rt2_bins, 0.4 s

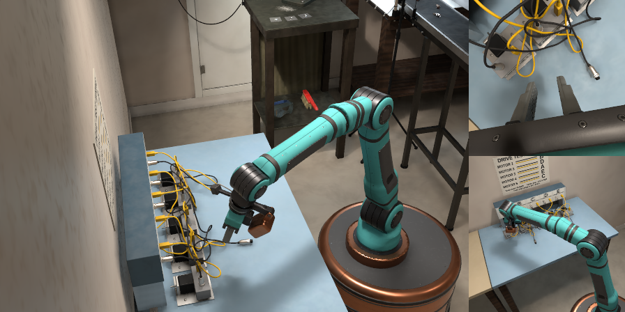R 778 269 156, 25 -18 -95, -57 -82 1, 31. Base. Camera 1071 1380 1283, -22 -77 -59, -95 31 -4

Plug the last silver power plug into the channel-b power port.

0 82 83 106 178 193 149 182 128 128 128
